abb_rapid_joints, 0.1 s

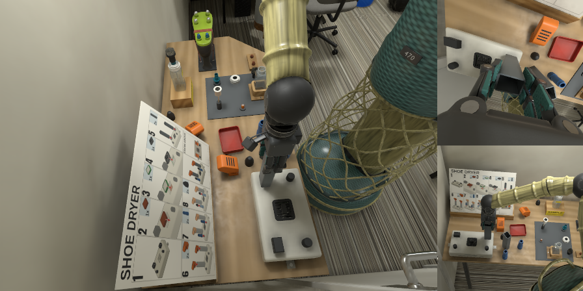R joints 123 10 53 101 -59 -57 87, 686 107 213, 1 2 -100, -29 -96 -2, 43. Torso joints 671. Base. Camera 878 317 754, -13 -49 -86, -93 36 -7
MoveAbsJ [123.0,9.8,52.5,100.9,-58.7,-56.6,87.5], vmax, fine, tool0;
g_MoveTo 43.2;
Set_torso [671.2];
Set_base [0.0,0.0,0.0];

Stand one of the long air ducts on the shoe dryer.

MoveAbsJ [122.8,9.7,52.4,100.9,-58.7,-56.6,87.5], vmax, fine, tool0;
g_MoveTo 32.3;
